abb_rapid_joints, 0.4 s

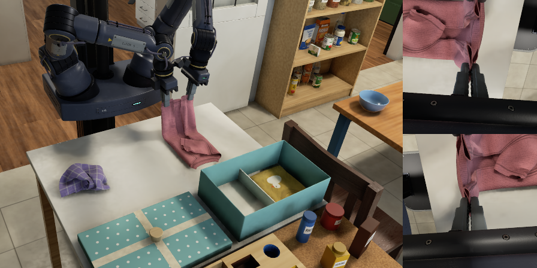R joints -8 48 47 95 -45 67 -19, 390 74 151, -3 13 -99, 100 3 -2, 3. L joints 9 16 19 113 -20 57 -66, 387 177 152, -2 -14 -99, -100 -3 3, 3. Torso joints 463. Base. Camera 1499 -562 945, -66 48 -58, 53 84 10
T_ROB_R: MoveAbsJ [-8.1,48.4,47.3,95.5,-44.6,67.5,-19.3], vmax, fine, tool0;
T_ROB_R: g_MoveTo 3.4;
T_ROB_L: MoveAbsJ [9.1,15.8,19.4,113.2,-20.4,57.1,-66.4], vmax, fine, tool0;
T_ROB_L: g_MoveTo 3.4;
Set_torso [462.7];
Set_base [0.0,0.0,0.0];

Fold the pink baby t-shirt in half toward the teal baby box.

T_ROB_R: MoveAbsJ [-7.0,53.8,46.8,86.0,-44.5,71.6,-25.6], vmax, fine, tool0;
T_ROB_R: g_MoveTo 2.6;
T_ROB_L: MoveAbsJ [8.6,23.9,18.4,103.0,-21.5,61.8,-67.3], vmax, fine, tool0;
T_ROB_L: g_MoveTo 0.0;
Set_base [-0.1,0.0,0.0];
